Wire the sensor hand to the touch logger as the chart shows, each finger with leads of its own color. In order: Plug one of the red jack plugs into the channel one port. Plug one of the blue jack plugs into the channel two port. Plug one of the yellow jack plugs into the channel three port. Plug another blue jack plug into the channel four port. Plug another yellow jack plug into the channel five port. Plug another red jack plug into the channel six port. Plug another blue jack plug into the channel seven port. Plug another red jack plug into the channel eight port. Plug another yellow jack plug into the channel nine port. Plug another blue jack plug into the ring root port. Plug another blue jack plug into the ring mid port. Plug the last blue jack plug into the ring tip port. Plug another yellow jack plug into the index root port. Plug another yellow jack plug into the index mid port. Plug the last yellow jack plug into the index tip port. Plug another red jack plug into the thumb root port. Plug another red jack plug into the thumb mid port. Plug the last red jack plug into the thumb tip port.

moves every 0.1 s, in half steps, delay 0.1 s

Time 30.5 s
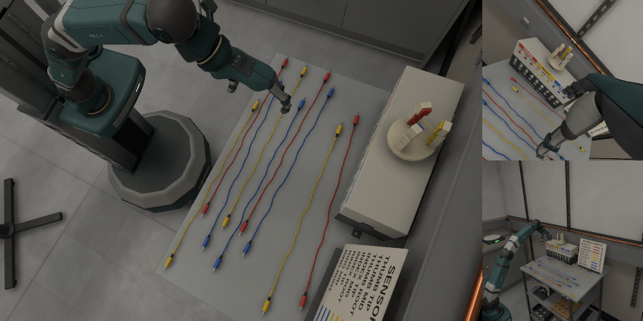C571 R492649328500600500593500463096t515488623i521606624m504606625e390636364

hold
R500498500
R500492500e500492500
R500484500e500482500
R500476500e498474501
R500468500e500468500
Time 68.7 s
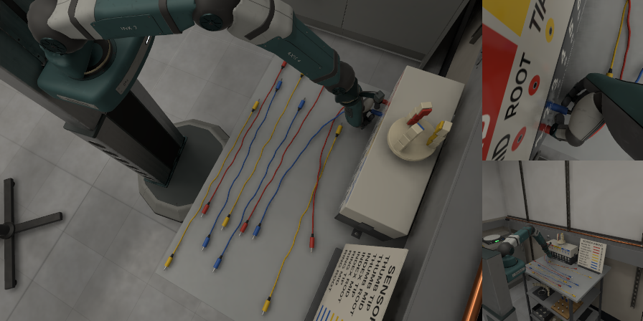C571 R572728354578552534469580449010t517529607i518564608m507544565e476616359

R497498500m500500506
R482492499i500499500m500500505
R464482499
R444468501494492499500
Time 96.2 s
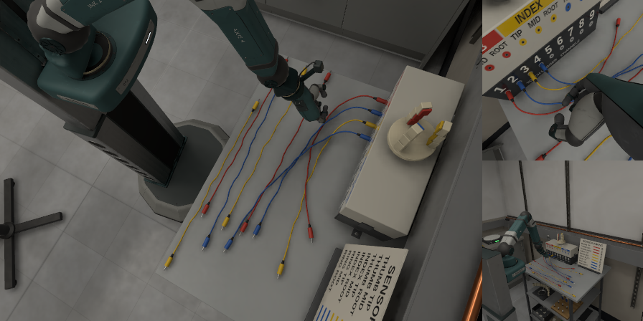C571 R534712359555563554515557419010t518530606i518565607m507544574e464583358

R485502538484468495500
R485502538482468496500
R485502538483468493500
R487504539483468493500
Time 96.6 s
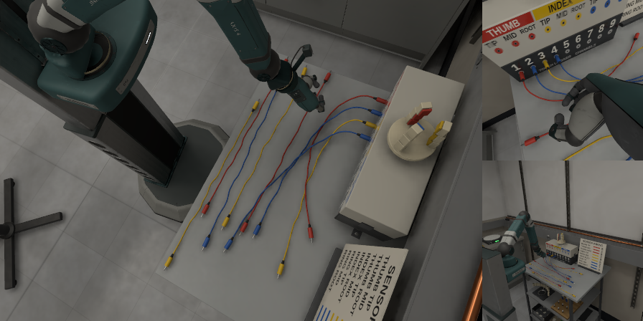C571 R531713366546568557534546418010t518530606i518565607m507544574e464583361

R487506539483468493500
R485508538481470494500
R484510539481470494500
R487510539483470493500
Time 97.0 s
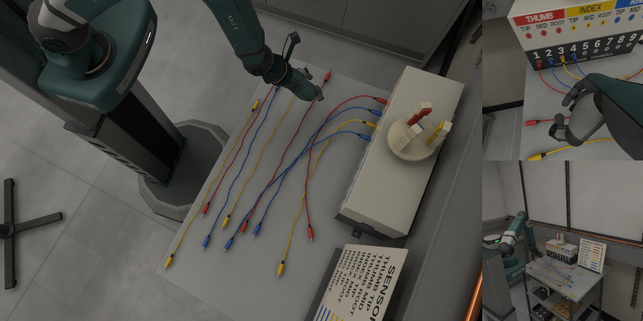C571 R527715374534575557557531424010t518530606i518565607m507544574e465584366

R487512539483470493500
R485514538483470493500
R484516539481470491500
R485522541481470491500
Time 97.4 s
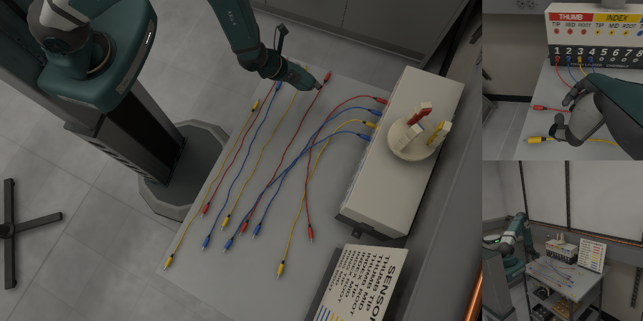C571 R523718382526581553575518436010t518530606i518565607m507544574e466587370

R487528539480470492500
R487540539480470492500
R484550536481472491500
R489554525488480494500
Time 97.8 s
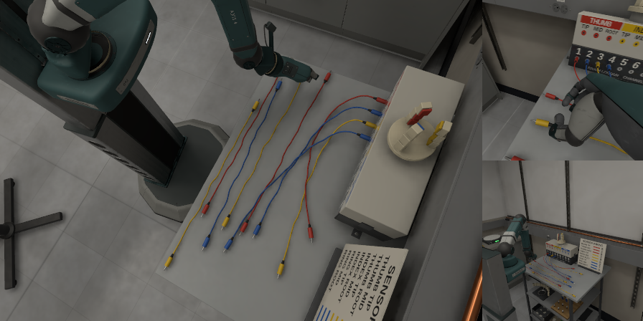C571 R520725390520587546588504453010t518530606i518565607m507544574e469595375

R493550515495490496500
R497530507499496498500
hold
hold
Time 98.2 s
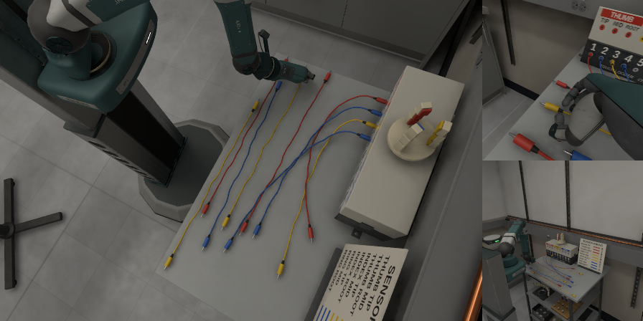C571 R519734393519588543592500460010t518530606i518565607m507544574e472601377

R499500498500500500500
R503502500
R517508510500498500500
R529516519500496500500
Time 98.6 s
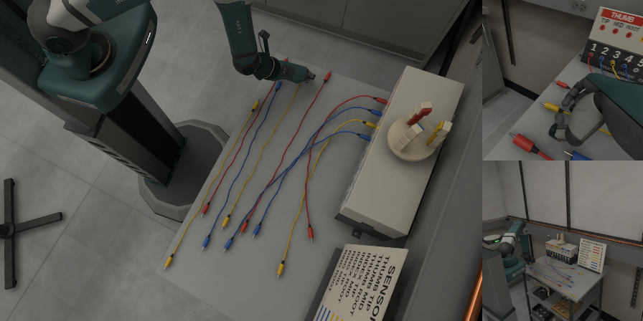C571 R519734393519588543592500460010t518530606i518565607m507544574e472602378

R522522514
R508522504
R500518500500500500500
R499514498
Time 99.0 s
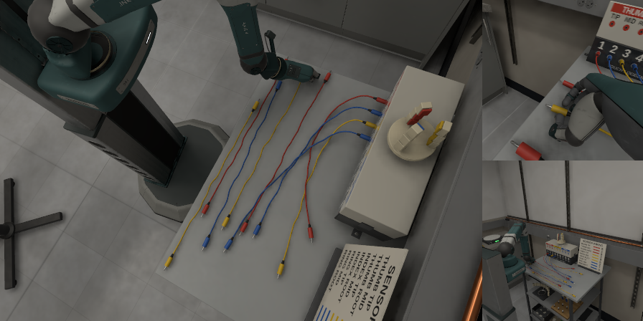C571 R523738395518588543592500461010t518530606i518565607m507544574e473606379

hold
Rt499500501i500500501m499500500
Rt499504501i500496501
hold
